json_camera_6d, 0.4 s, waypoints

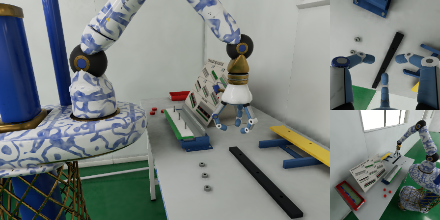R 222 61 748, 4 95 30, 100 -4 0, 50, tips 0 -33 134, 29 16 134, -29 16 134. Base. Camera 406, -4 -95 -30
{"arm": {"position": [0.222, 0.061, 0.748], "rotation": [-0.010, -0.303, 0.953, 0.999, -0.037, -0.001], "gripper": 0.050, "thumb": [0.000, -0.033, 0.134], "index": [0.029, 0.016, 0.134], "middle": [-0.029, 0.016, 0.134]}, "base": [0.000, 0.000, 0.000]}

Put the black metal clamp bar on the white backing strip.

{"arm": {"position": [0.275, 0.113, 0.684], "rotation": [-0.124, -0.298, 0.947, 0.992, -0.071, 0.108], "gripper": 0.049, "thumb": [0.000, -0.033, 0.134], "index": [0.029, 0.017, 0.134], "middle": [-0.029, 0.016, 0.134]}, "base": [0.000, 0.000, 0.000]}
